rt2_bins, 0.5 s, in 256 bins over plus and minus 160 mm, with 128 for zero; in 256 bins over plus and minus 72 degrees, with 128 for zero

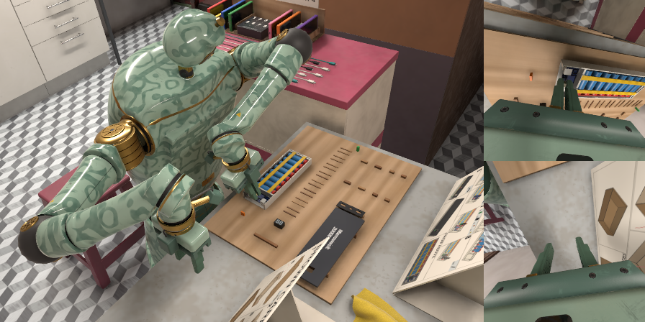R 470 -357 139, -1 1 -100, 100 -2 -1, 44. L 406 -57 41, 18 21 -96, 2 98 22, 5. Base. Camera 916 -653 851, -51 55 -66, 78 62 -8

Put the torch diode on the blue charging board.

0 128 128 128 128 128 128 153 128 129 126 129 125 128 255 128 128 128
